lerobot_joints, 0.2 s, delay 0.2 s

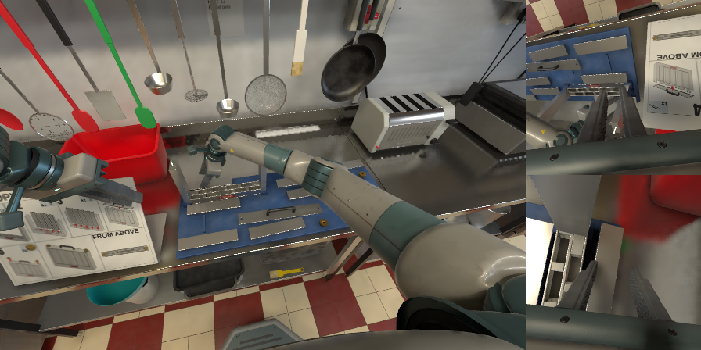R joints 59 5 -67 65 -120 66 -42, 722 115 52, 18 42 -89, 98 0 20, 53. L joints 90 68 -85 138 86 -70 -112, 477 236 292, 26 -34 -91, 10 94 -32, 20. Torso joints 873. Base. Head -12 49. Camera 133 -14 710, 64 -13 -75, -20 -98 0
{"right_j1.pos": 58.6, "right_j2.pos": 4.9, "right_j3.pos": -66.9, "right_j4.pos": 64.6, "right_j5.pos": -119.6, "right_j6.pos": 65.7, "right_j7.pos": -41.6, "right_grip.pos": 41, "left_j1.pos": 90.0, "left_j2.pos": 68.2, "left_j3.pos": -84.7, "left_j4.pos": 138.0, "left_j5.pos": 86.0, "left_j6.pos": -69.8, "left_j7.pos": -111.9, "left_grip.pos": 15, "t1.pos": 872.7, "forward.pos": 0.0, "left.pos": 0.0, "turn_left.pos": 0.0, "pan.pos": -11.5, "tilt.pos": 48.8}

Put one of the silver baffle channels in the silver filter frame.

{"right_j1.pos": 62.8, "right_j2.pos": -2.5, "right_j3.pos": -67.7, "right_j4.pos": 47.9, "right_j5.pos": -113.0, "right_j6.pos": 74.9, "right_j7.pos": -45.9, "right_grip.pos": 41, "left_j1.pos": 90.0, "left_j2.pos": 68.2, "left_j3.pos": -84.7, "left_j4.pos": 138.1, "left_j5.pos": 86.0, "left_j6.pos": -69.8, "left_j7.pos": -111.8, "left_grip.pos": 15, "t1.pos": 872.7, "forward.pos": -0.1, "left.pos": 0.1, "turn_left.pos": 0.0, "pan.pos": -11.4, "tilt.pos": 48.7}
